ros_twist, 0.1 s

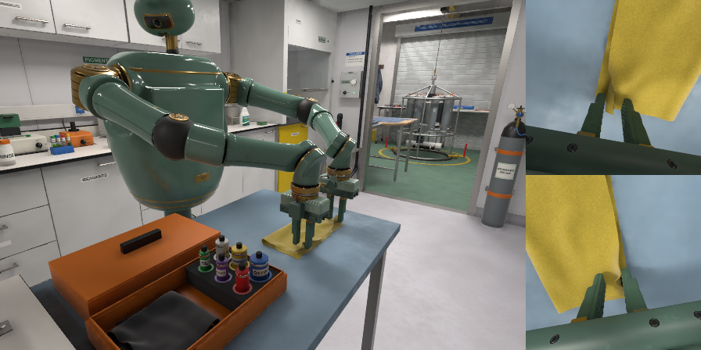R 536 -20 23, -1 -1 -100, 100 -2 -1, 23. L 537 173 20, 0 -1 -100, -100 1 0, 23. Base. Camera 853 -594 391, -58 76 -29, 79 61 0

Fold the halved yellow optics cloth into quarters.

right_twist: {linear: {x: 0.050, y: 0.001, z: -0.006}, angular: {x: 0.00, y: 0.00, z: 0.00}}
right_gripper: {position: 0.023}
left_twist: {linear: {x: 0.050, y: 0.001, z: -0.007}, angular: {x: 0.00, y: 0.00, z: 0.00}}
left_gripper: {position: 0.023}
cmd_vel: {linear: {x: 0.000, y: 0.000}, angular: {z: 0.00}}
